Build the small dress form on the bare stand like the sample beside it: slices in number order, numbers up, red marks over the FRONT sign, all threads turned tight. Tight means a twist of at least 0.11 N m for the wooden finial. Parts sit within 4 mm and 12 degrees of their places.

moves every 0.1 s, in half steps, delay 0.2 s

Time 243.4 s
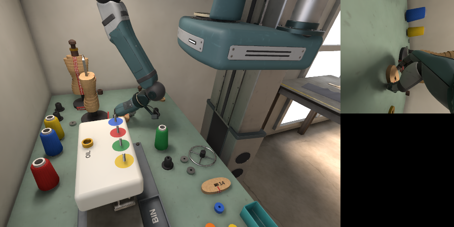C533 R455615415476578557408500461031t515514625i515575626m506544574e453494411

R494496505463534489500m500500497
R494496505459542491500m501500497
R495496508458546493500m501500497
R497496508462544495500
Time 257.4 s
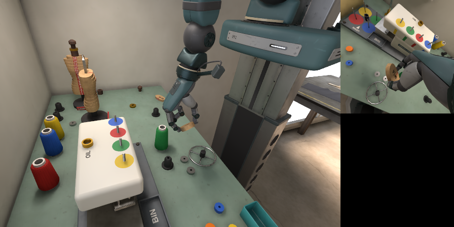C533 R517572351547589500413546483025t515519624i515572626m506545565e520424361

R449434534517578469500
R459444531514566475500
R470456522512550481500
R485476509507526489500
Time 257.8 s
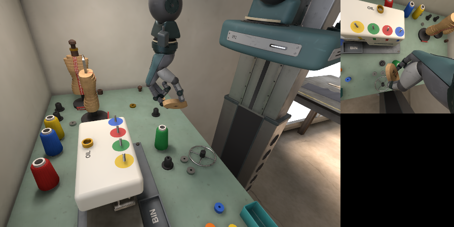C533 R507557358560577476432564536025t515519624i515572626m506545565e524415375

R494492500
R500500496500500498500
R500502498500500500500
hold
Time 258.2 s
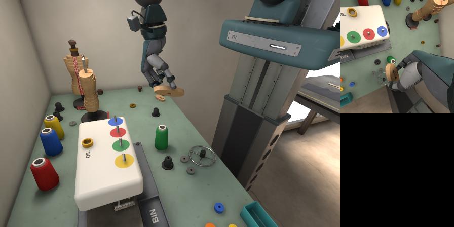C533 R503551361560573467449567554025t515519624i515572626m506545565e525413378

R500500500
B501500500
B508500497
B522500493
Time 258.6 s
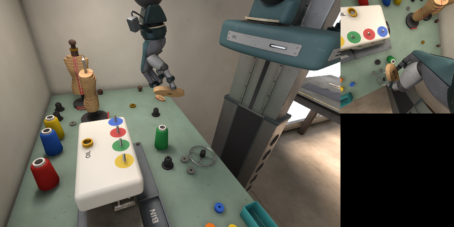C533 R503551360560573467449567554025t515519624i515572626m506545565e525413378

B538500487
B550499483
B557499480
B559499481
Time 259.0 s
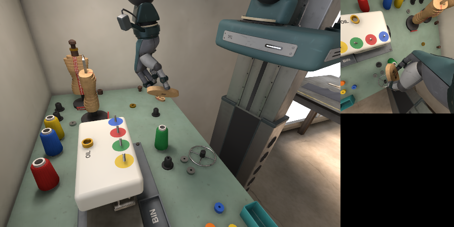C533 R496550357559573466449566555025t515519624i515572626m506545565e518413374

B555499483
B546499485
B532500490
B516500495
